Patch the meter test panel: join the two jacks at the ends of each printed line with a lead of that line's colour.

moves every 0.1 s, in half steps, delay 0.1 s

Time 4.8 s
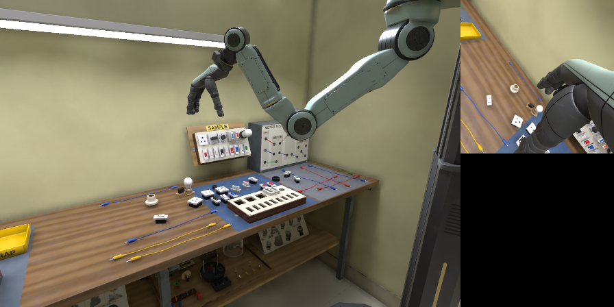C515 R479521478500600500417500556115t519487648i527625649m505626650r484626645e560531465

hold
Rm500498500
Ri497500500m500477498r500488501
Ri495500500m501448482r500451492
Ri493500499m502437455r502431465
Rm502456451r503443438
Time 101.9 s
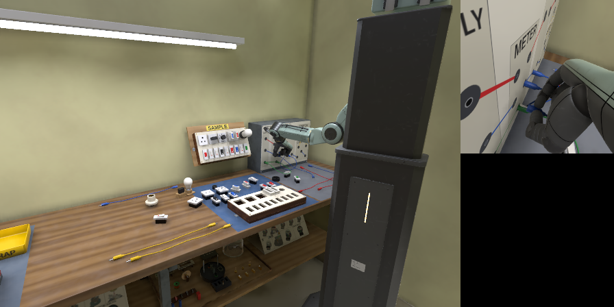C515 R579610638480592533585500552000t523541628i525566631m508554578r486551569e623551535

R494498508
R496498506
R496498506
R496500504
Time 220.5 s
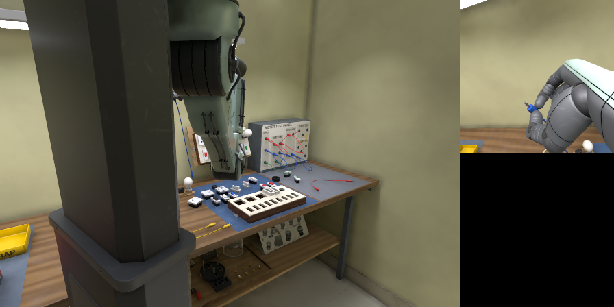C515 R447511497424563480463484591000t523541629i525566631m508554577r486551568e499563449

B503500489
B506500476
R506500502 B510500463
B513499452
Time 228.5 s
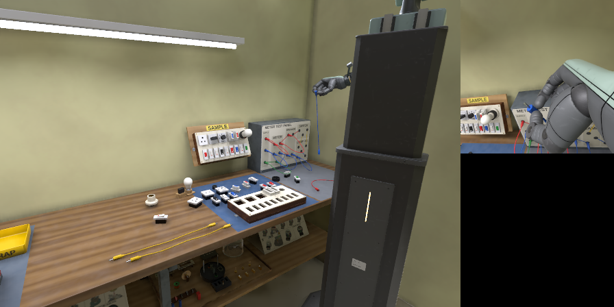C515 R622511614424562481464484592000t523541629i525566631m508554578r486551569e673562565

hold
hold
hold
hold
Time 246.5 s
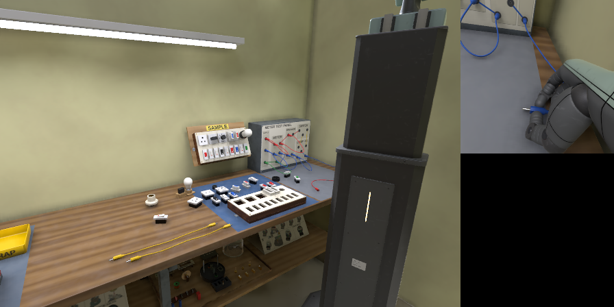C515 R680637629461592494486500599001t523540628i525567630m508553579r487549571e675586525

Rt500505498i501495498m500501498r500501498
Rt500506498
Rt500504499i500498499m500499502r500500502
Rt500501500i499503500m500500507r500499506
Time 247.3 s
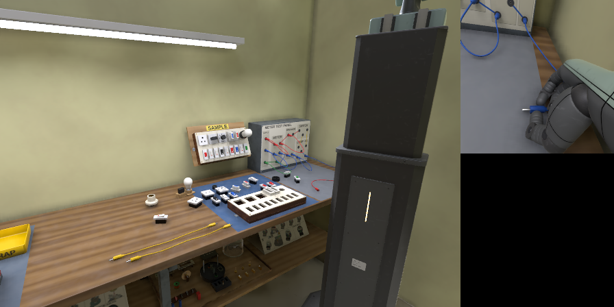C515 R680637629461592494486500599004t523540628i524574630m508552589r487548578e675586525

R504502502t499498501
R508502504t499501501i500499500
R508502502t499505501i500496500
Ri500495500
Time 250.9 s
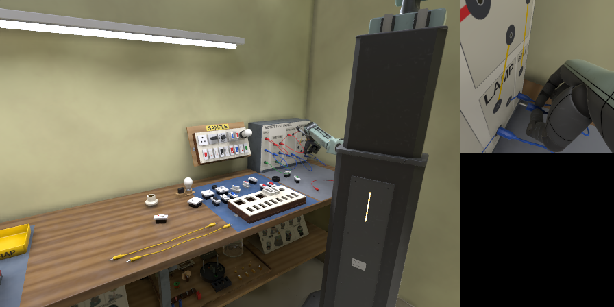C515 R636614672478592533584500554000t523544629i524569631m508554576r487552567e646574550

R496500502500502500500
R490500506500504498500
R486500509498504498500
R487500513
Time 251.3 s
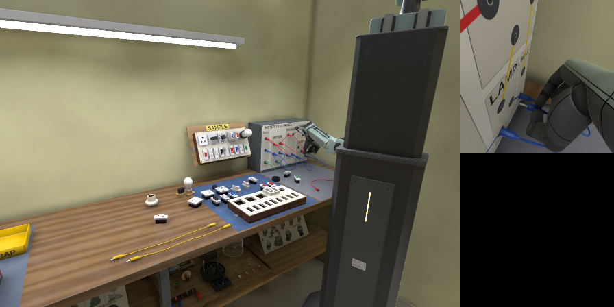C515 R634615673480592533585500553000t523544629i524569631m508554577r487551569e645573551

R489500513
R492500508
R494498506m500499501r500500501
R496500506
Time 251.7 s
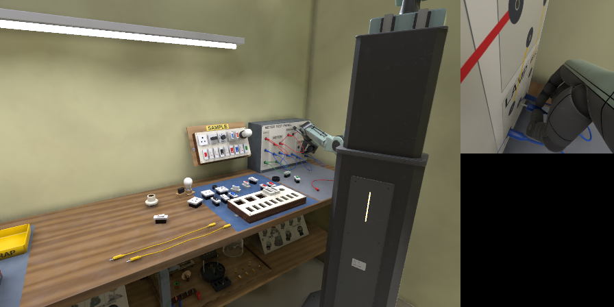C515 R632615675480592533585500552000t523544629i524569631m508554578r487551569e643570554

R496500506
hold
hold
hold
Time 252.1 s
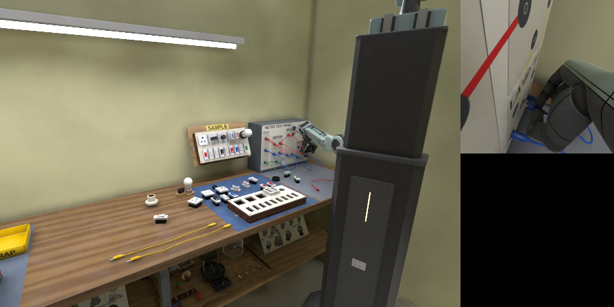C515 R632615676480592533585500552000t523544629i524569631m508553578r487551570e643570555

R500498500506500504500i501496498m500500501
R500498500512500507500t501508496i502492496
R500498502510498506500t501511494i502489494m500501500r500500499
R498498504m500501498
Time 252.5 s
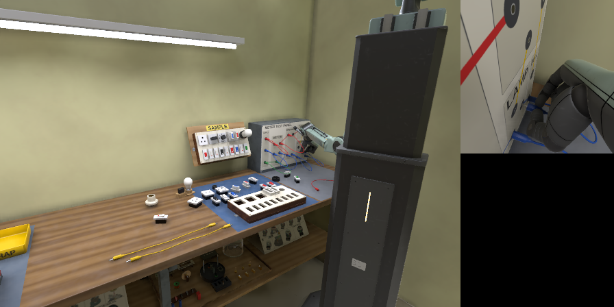C515 R632614676477590538585500552000t523544629i525569631m508553579r487551570e644572553

R494496506t502513493i502488493r500501498
R492496506t503515492i503486492m500500498
R490496508t503518490i504483490
R488494511t503520489i504481488m500500499
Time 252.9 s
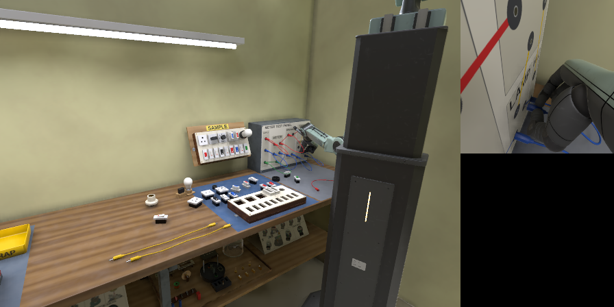C515 R631614677476589538585500553000t523545628i525569631m508554577r487552568e644572553

R487494513t504522487i505479486
R485494515t504523485i505477484
R487496513t505523485r500500499
R486496511
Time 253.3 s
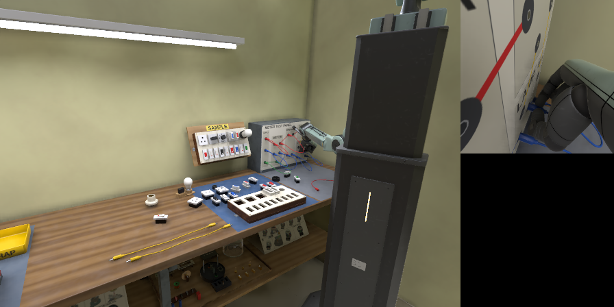C515 R630614678477589538585500552000t522546628i524569631m508554576r487552568e643570555

R487496513
R489494513
hold
hold
R494498506t502512494i502487493
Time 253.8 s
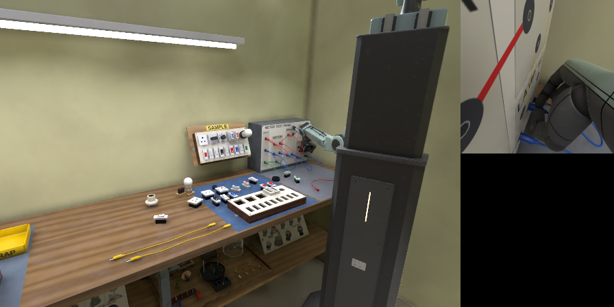C515 R630614678477589538585500552000t521546628i524569631m508554576r487552567e643570555

R500500502t501500500i500499500
R500502500t500499500i500501500
R500502498
Rt500499500i500501500
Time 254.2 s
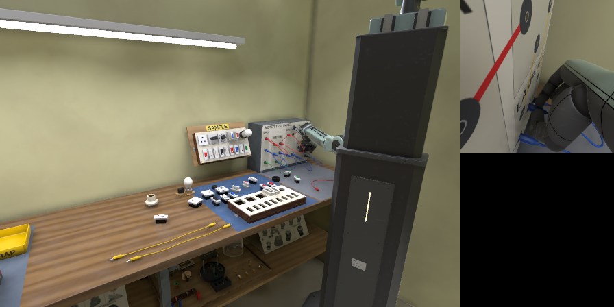C515 R630614678476589539585500553000t521545628i524571632m508554576r487552567e643571554

R504500494i500499500
R515484477t500496500i500503500
R524468457500498500500t500493500i499506499m500499504r500498504
R525458439500494500500m500500507r500498506
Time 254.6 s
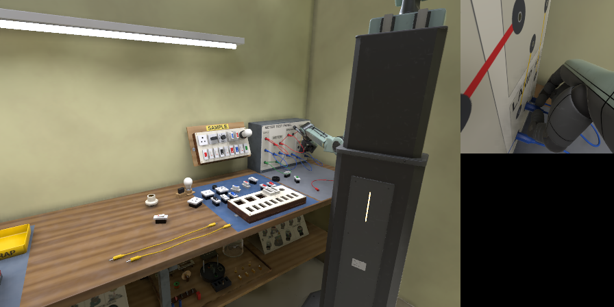C515 R631613676476589538585500553000t521543628i524572632m508554576r487552567e644572552

R521456429498490500500i500502499m500500507r500499507
R517460421498486500500m500500507r500499507
R508466412496480498500t501499500m500499506r500499506
R500470402496474498500m500499505r500499504
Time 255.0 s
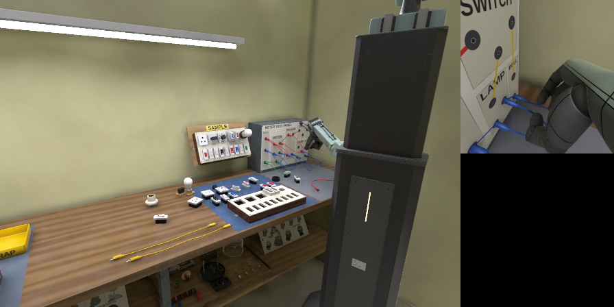C515 R635603661474589537581500559008t521537628i524577630m508553585r487550575e649580540

R489472392496468498500
R479476383496462496500
R467482381496458496500r500500501
R457486384494456498500
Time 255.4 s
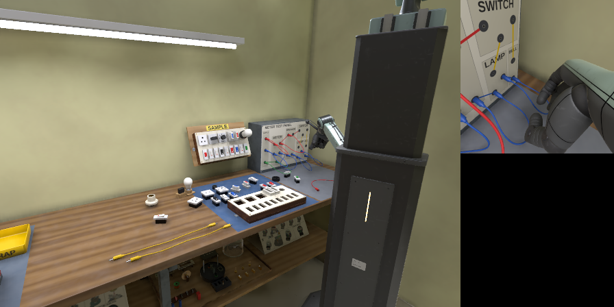C515 R632597634468591526562499578008t522537628i524576630m508552589r487549579e654589517

R445492386496454498500
R437496389496454496500
R433498391496452496500
R431500393498452498500
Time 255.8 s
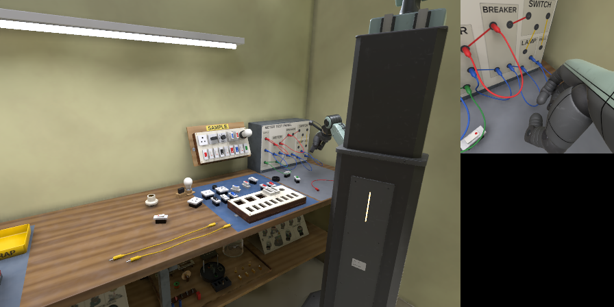C515 R621595612464592515537500593009t522537628i524576630m508552589r487549580e657591505

R427506393498450498500
R427508393498450498500
R427510393498450500500
R427512395498448500500
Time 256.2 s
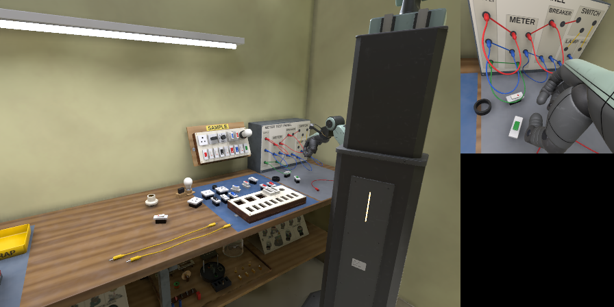C515 R605596588464593501502500600009t522537628i524576630m508552589r487549580e661591493

R429514393500448500500
R431516391500448500500
R431516391500448500500
R433518391500448500500
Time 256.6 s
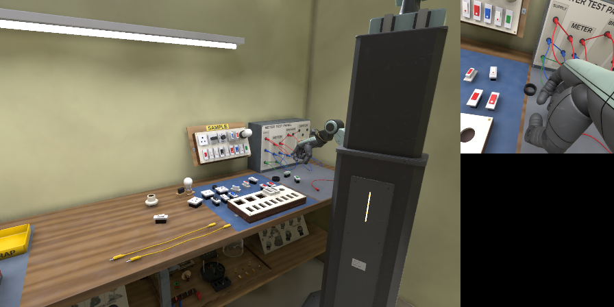C515 R590599564468594489464499593009t522537628i524576630m508552589r487549580e668591485

R435520391500446500500
R437520393500448502500
R446518406500456502500
R459516424500464502500
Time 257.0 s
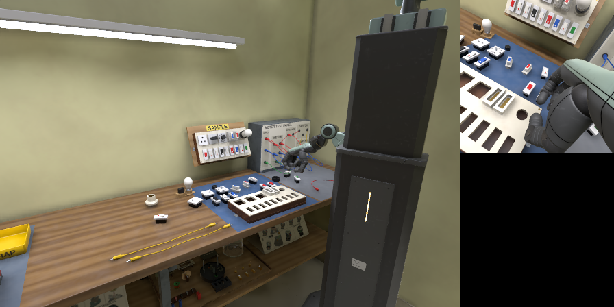C515 R576603540475595479432498573009t522537628i524576630m508552589r487549580e673590485

R474510455498478502500
R491504482498492502500
hold
R500500500
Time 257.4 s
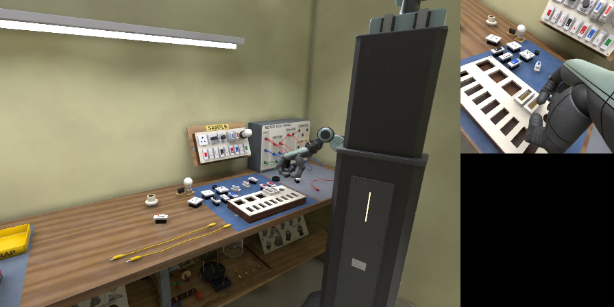C515 R570605530479595476420498560009t522537628i524576630m508552589r487549580e674590486

hold
B498500499
B495500498
B491500497
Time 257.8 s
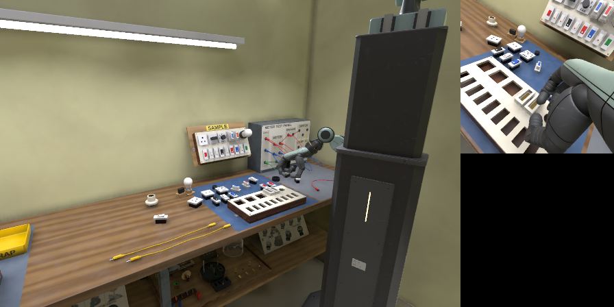C515 R570605529478594475420497560009t522537628i524576630m508552589r487549580e673590485

B486500495
B482500493
B478500492
B474500491
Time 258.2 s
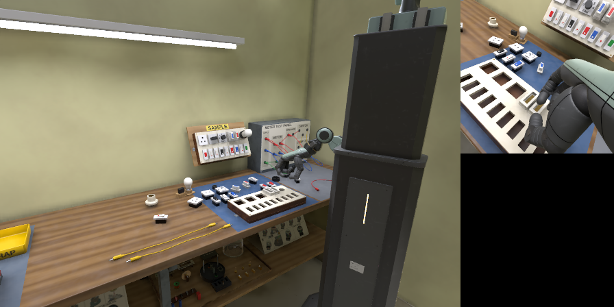C515 R567605526478594475421497561009t522537628i524576630m508552589r487549580e670590481

B470500489
B467501487
B463501486
B459501487
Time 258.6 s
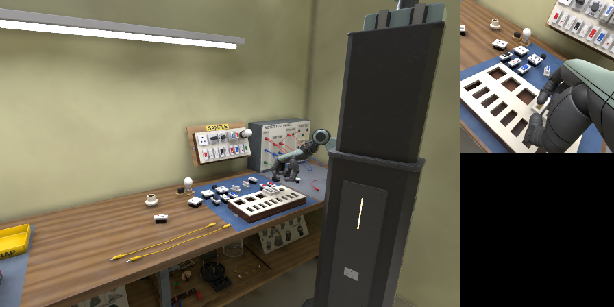C515 R560605519477594476423497564009t522537628i524576630m508552589r487549580e661590471

B456501487
B453501485
B450501484
B447501483
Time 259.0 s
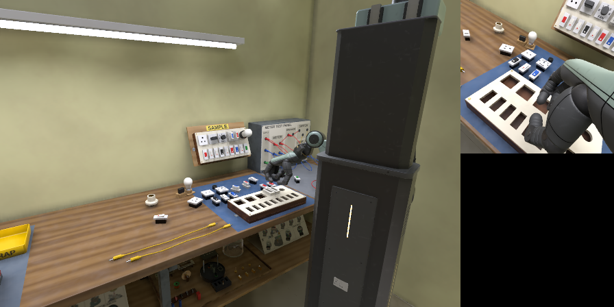C515 R549605508476594477426497567009t522537628i524576630m508552589r487549580e648590455

B444501482
B442501481
B440501480
B439501479
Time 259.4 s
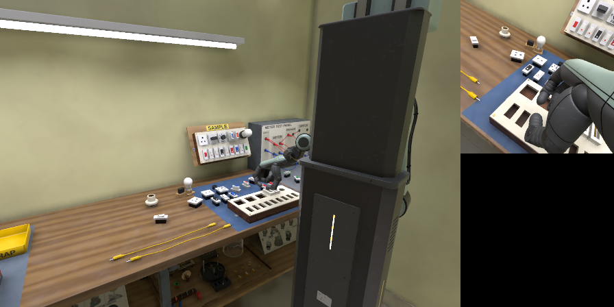C515 R535605496475594479430497571009t522537628i524576630m508552589r487549580e631590437

B438501478
B436502478
B435502478
B434501479
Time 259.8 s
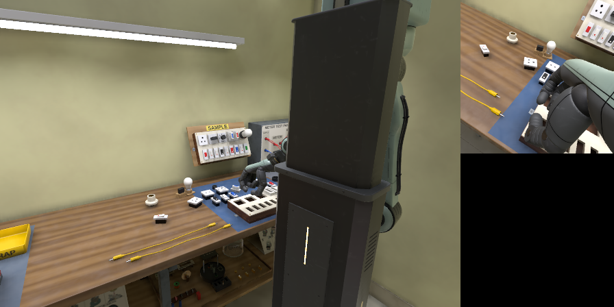C515 R518605482473594480435497576009t522537628i524576630m508552589r487549580e610590418

B433501479
B433502477
B433502477
B434502479
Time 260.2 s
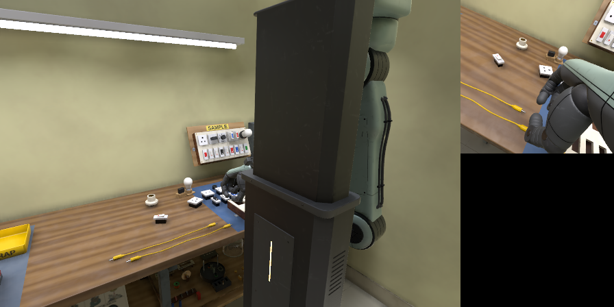C515 R499605469472594482440497580009t522537628i524576630m508552589r487549580e586590398

B435501479
B436501479
B437502478
B438502478
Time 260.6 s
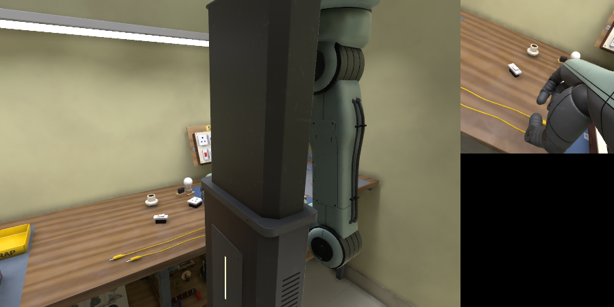C515 R479605458471594484446497584009t522537628i524576630m508552589r487549580e561590381

B440501482
B442501483
B444501481
B446501481
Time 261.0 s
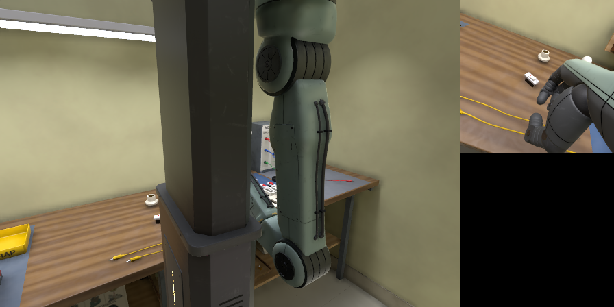C515 R460605449470594486451497587009t522537628i524576630m508552589r487549580e537590367

B449501483
B452501484
B455501485
B458501486
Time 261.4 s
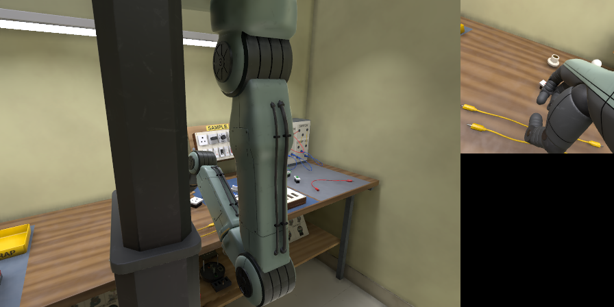C515 R442605441469594488457497590009t522537628i524576630m508552589r487549580e512590354

B461501488
B465501489
B469501490
B473500492
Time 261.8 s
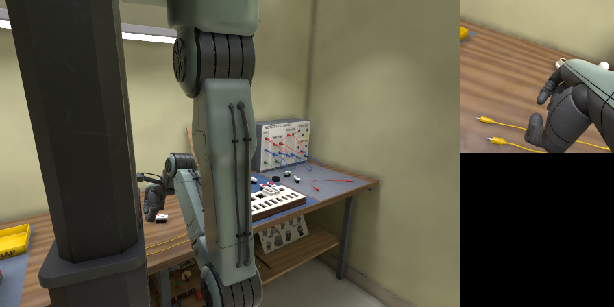C515 R430605437469594489460497592009t522537628i524576630m508552589r487549580e497590347

B476500494
B481500493
B485500494
B489500495
